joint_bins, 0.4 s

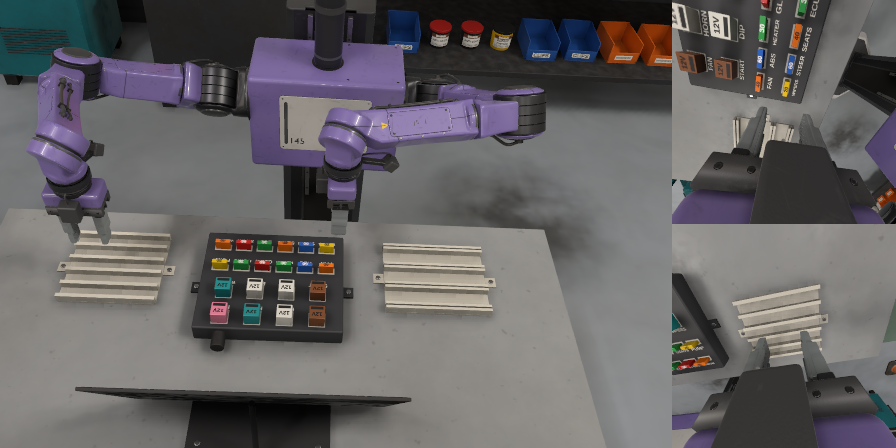R joints 140 68 56 92 -26 -129 66, 481 -414 148, 0 0 -100, 2 -100 0, 46. L joints 125 28 81 106 -23 -110 22, 401 39 143, 0 0 -100, -100 -2 0, 48. Torso joints 627. Base. Camera 1230 15 1030, -68 2 -74, -3 100 5

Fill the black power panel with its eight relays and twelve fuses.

128 128 128 128 128 128 128 124 134 175 123 153 133 111 118 130 128 128 128 128
